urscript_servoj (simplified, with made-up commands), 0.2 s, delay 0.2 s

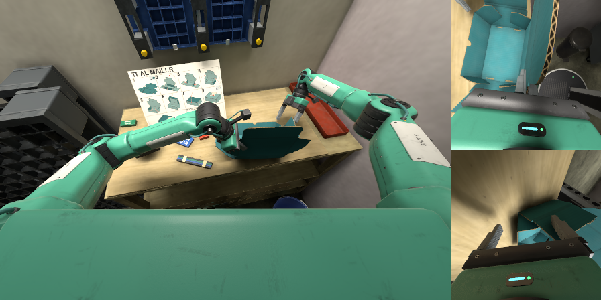R joints 75 30 -91 41 -63 102 -90, 662 -305 88, -52 38 -76, -85 -28 45, 108. L joints 54 24 -69 118 -119 73 -6, 456 -73 165, 8 -57 -82, -100 -3 -8, 2. Torso joints 681. Base. Head 0 57. Camera 125 -2 658, 54 0 -84, 0 -100 0
right: servoj([1.3123, 0.5267, -1.5928, 0.7206, -1.1004, 1.7889, -1.5664])
right: rq_move(5)
left: servoj([0.9491, 0.4220, -1.2023, 2.0662, -2.0707, 1.2773, -0.1068])
left: rq_move(250)
set_torso([0.681])
set_base([0.000, 0.000, 0.0000])
set_head([-0.0026, 0.9995])

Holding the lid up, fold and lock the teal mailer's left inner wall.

right: servoj([1.3446, 0.4713, -1.6615, 0.8270, -1.1966, 1.8659, -1.6355])
left: servoj([0.9520, 0.4199, -1.2008, 2.0459, -2.0573, 1.2707, -0.1300])
left: rq_move(255)
set_base([0.000, 0.000, -0.0006])
